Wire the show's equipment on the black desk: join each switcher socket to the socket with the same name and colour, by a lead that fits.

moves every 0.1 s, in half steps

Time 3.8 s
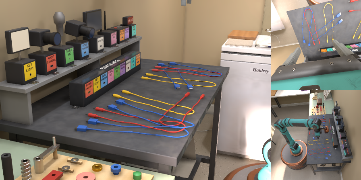C519 R556532653500600500468500405110

R501498498
R496506494501500503500
R486518491502502507500
R472536483504502512500
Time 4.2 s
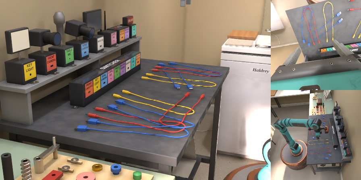C519 R554534652498600500467500406110

R459552479506504519500
R449564475509504522500
R444570473510504525500
R442572472509504527500
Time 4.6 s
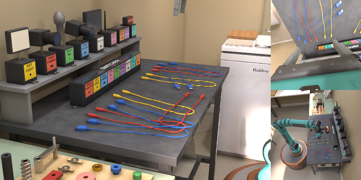C519 R546544649487599505465500406110

R442572472509504527500
R443570470509504527500
R443572470509504527500
R442572472511504528500
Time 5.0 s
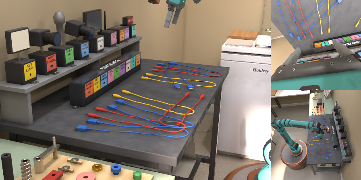C519 R537556645474596510463500407110

R442572472511504528500
R442570472512506526500
R442570472510506525500
R445570471510506525500
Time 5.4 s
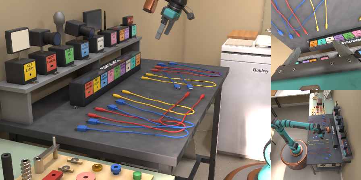C519 R527568641461591517460500408110

R445570471510504525500
R444570473512504526500
R442570472512504526460
R444570473512504526460
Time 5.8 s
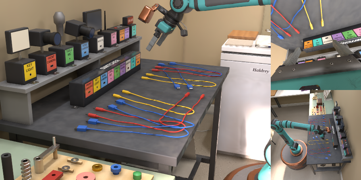C519 R518579637450583524458500409100

R444570473512504526460
R448572474510504525460
R453574476509502522460
R465570481506502517471
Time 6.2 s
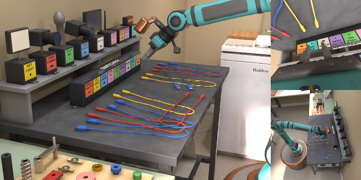C519 R509591633440575529456500410028

R477564487
R490548492
R497528497501500503500
hold
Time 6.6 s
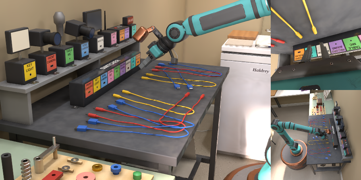C519 R507599632438572530456500410028

hold
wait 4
R503494499
hold
hold
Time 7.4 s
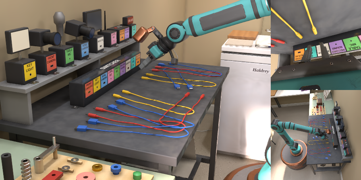C519 R507599632438572531456500410028

hold
R501502498
R496516500
R488536504
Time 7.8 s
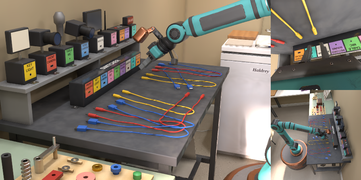C519 R507600632438572531456500410028

R483552505502498501500
R483562506
R490556503
R496548500
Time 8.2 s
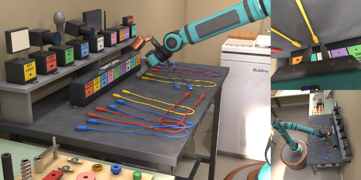C519 R504609633437572531457500410028

R500530500
hold
R503510499498500499472
hold
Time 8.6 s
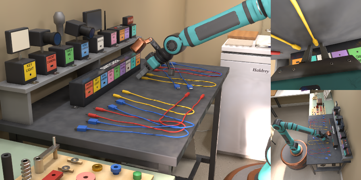C519 R504611633437571531457500410016

hold
hold
hold
hold
R503498499500500500500
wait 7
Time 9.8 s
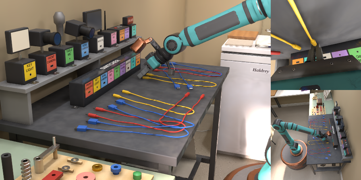C519 R504611633437571530457500410004

R503498499500500500525
hold
hold
hold
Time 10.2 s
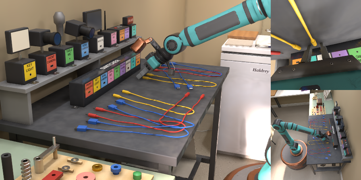C519 R504611633437571530457500410029

R502496501
R503488499501500498500
R507476494
R518462485499498497500
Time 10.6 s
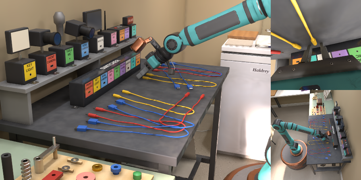C519 R505610633437572530457500410029

R532454476499496497500
R538456473
R534462476
R523476485500498500500
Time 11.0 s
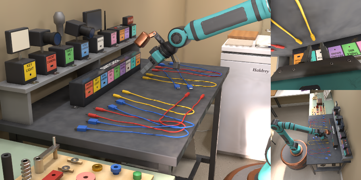C519 R509603629437572529458500409029

hold
hold
hold
R500502500
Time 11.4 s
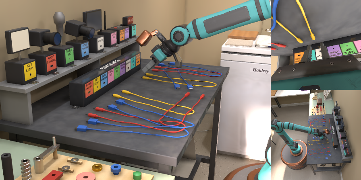C519 R511602628437572529459500409029

R501516503500502500500
R502534505499504502500
R504546506
R504546506
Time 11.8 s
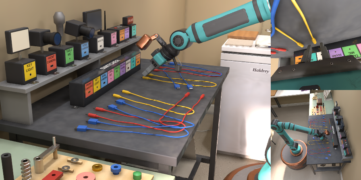C519 R511607629437572529457500410029

R503530503
R502516501
hold
R501500498500500500471
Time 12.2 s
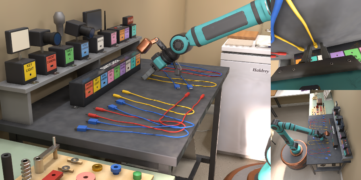C519 R511610629437572530457500410028

hold
hold
hold
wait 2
R502480501
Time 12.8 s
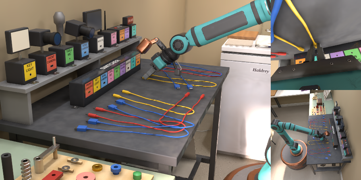C519 R511610629437572529457500410010

R502462505
R507442522500496500500
R508436543500492500500
R499448566502490501500
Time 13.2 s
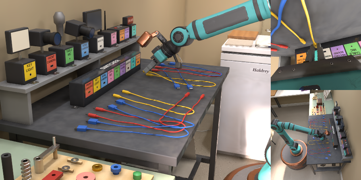C519 R511602633437572528459500409010

R486468578501488503500
R473486567
R466498545
R475500523
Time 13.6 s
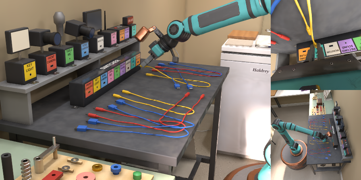C519 R507600643435572525463499407010

hold
R495498502
hold
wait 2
R500498500
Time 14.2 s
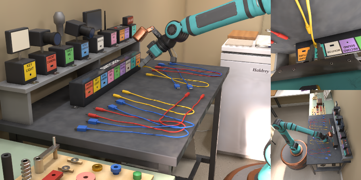C519 R506600644435571525463500407010

R496498500
R493498502501500498500
R490498503
R488496504
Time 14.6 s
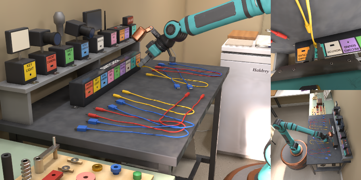C519 R505600644435572526463500407010

R488498504
R488498504
R488498504
R488496504
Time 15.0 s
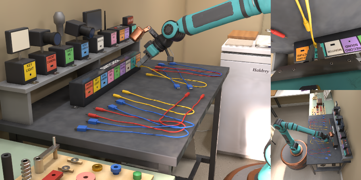C519 R502601645436572526463500407010

R488496504
R490496503
R490498503
R490498503
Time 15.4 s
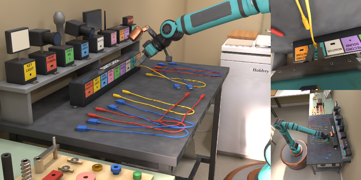C519 R501600646436572525464500407010

R490500503
R490500505
R488502504
R487502506
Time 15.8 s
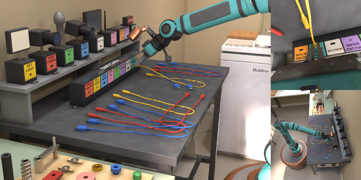C519 R500600646436573525464500407010

R485502505
hold
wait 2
R497500501
R503500499
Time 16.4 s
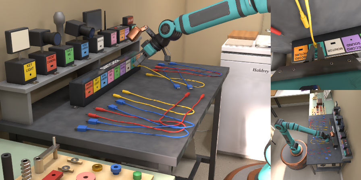C519 R500600646436573525464500407010

hold
hold
hold
R503500499500500500511
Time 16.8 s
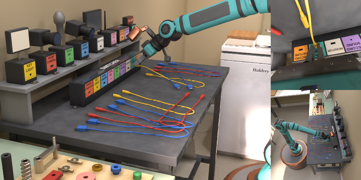C519 R500600646435572526464500407010

hold
R503498499
hold
R505490498
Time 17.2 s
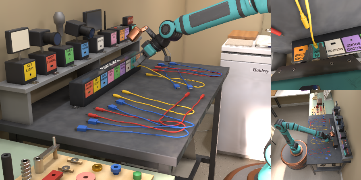C519 R500600646436572525464500407021

R515474495
R528452489500502500508
R547426483500506500500
R563428478500508500500
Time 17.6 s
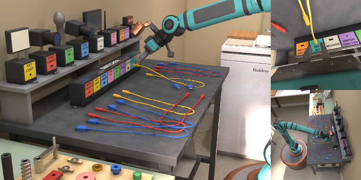C519 R504593644436572526462500407029

R573466480500512500500
R572514484500512500500
R551546489500510500500
R530550494
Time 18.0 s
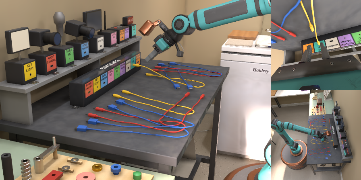C519 R514594642437572530457500410029

R511534498
hold
hold
hold
hold
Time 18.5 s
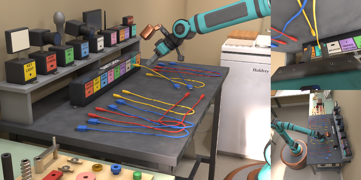C519 R515598642438572530456500410029

R507504511500498500492
R511512523500494500500
R512528526
R509542516500494500500
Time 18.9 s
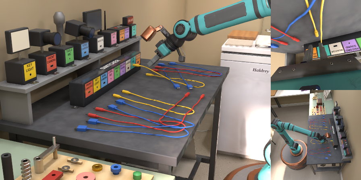C519 R516600645437572529458500409021

R500546496
R495544479
R491538478
R495534483
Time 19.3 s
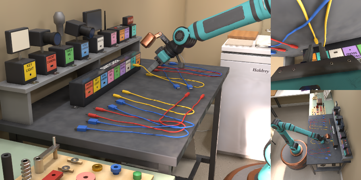C519 R515608643437572528459500409021

R499524491
hold
hold
hold
R501498498500500500479
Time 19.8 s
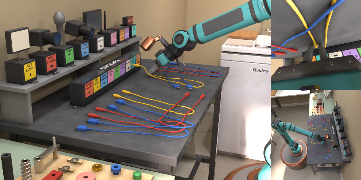C519 R515610642437572528460500409021

hold
hold
hold
hold
hold
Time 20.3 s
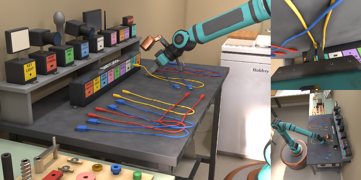C519 R515610642437572528460500409010

R502480501
R508460503
R522438515
R545426527
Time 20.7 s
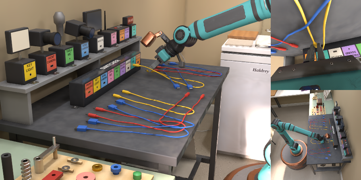C519 R517604643437572528460500409010

R571430545
R591434559502498501500
R600442571
R596444582502498501500
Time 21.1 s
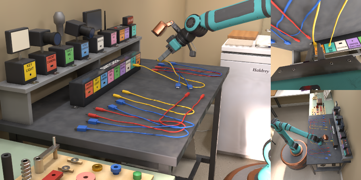C519 R530594653436572528461500408010

R576444596500498500500
R549444610
R513444620500498500500
R483448622
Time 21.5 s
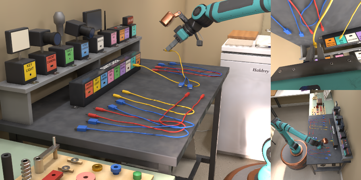C519 R537586670436572526462500408010

R458452621
R440456617
R431460613502498501500
R425462611
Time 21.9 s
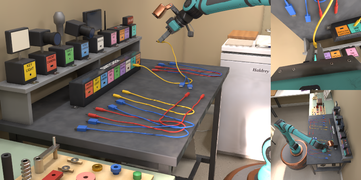C519 R528579689436572526462500407010

R424462608
R423464606
R421470594
R422478580
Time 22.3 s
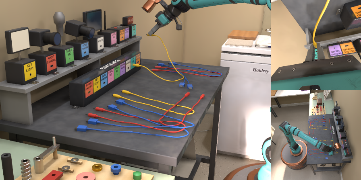C519 R516574706436572526463500407010

R430488557
R444496537
R464498517
R483498506
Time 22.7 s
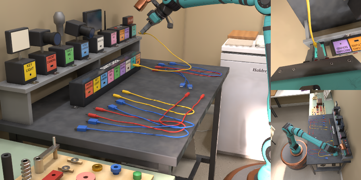C519 R507574712436572526463500407010

hold
hold
hold
R501498498500498500500
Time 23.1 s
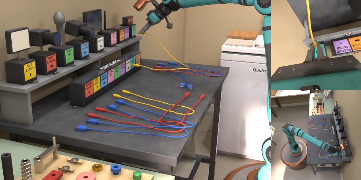C519 R507574712435572526463500407010

R498498499
R494498500
R489498500
R487498500
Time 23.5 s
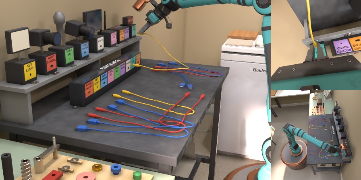C519 R505574713435572526464500407010

R487498500
R489496500
R489496500499498502500
R489496502
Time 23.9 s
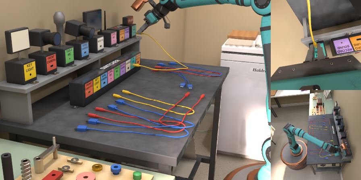C519 R503574713435572525464500407010

R489498502
R489498502500500500500
R489496502
R491496501
